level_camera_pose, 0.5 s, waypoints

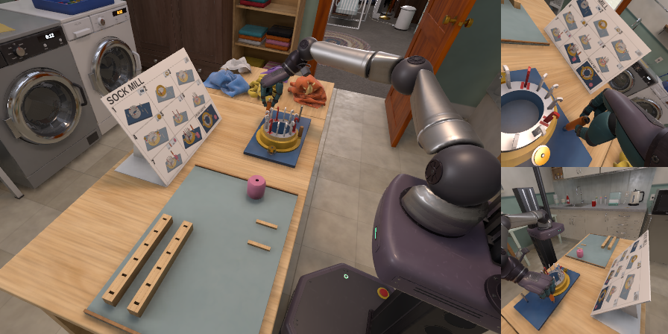R 106 521 941, -3 100 0, -99 -3 -12, 6, tips 17 31 124, 17 58 125, 7 45 63, -10 43 56, -22 42 51. Base. Camera 624, 5 67 74, 100 -7 0
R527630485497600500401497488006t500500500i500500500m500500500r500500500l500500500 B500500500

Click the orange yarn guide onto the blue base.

R527634485497600500401497488000t500517495i502484494m500499501r500499500l501500501
